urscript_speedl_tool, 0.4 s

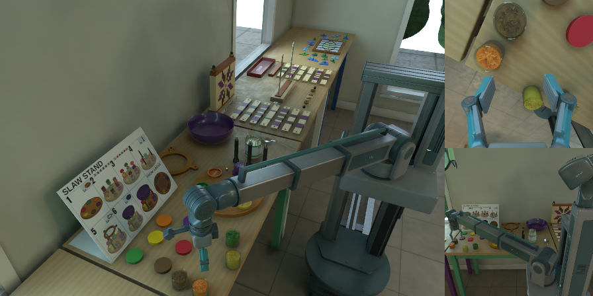R -57 862 651, 0 100 1, -19 -1 98, 69. Base. Camera 971, 0 58 82, 100 0 0

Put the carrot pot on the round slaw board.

speedl(in_tool([0.025, -0.078, 0.031, 0.00, 0.00, 0.00]), a=5)
rq_move(71)
set_base([0.000, 0.000, 0.000])
